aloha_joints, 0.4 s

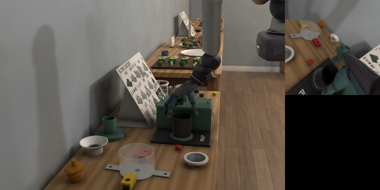R joints -29 64 -3 119 4 -39 6, 435 186 115, 0 1 -100, 94 34 1, 96, tips 15 -11 123, 24 105 124, 6 105 125, -10 40 65, -22 39 59. Torso joints 841. Base. Camera 275 1449 603, 23 -92 -30, -97 -24 -3
[-0.510, 1.112, -0.058, 2.070, 0.062, -0.689, 0.099, 1.00, 0.015, -0.011, 0.123, 0.024, 0.105, 0.124, 0.006, 0.105, 0.125, -0.010, 0.040, 0.065, -0.022, 0.039, 0.059, 0.841, 0.000, 0.000, 0.000]

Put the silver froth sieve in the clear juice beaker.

[-0.680, 1.079, -0.006, 2.025, 0.065, -0.613, 0.010, 1.00, 0.015, -0.011, 0.123, 0.024, 0.106, 0.124, 0.006, 0.105, 0.125, -0.010, 0.040, 0.066, -0.021, 0.039, 0.058, 0.841, 0.000, 0.000, 0.000]
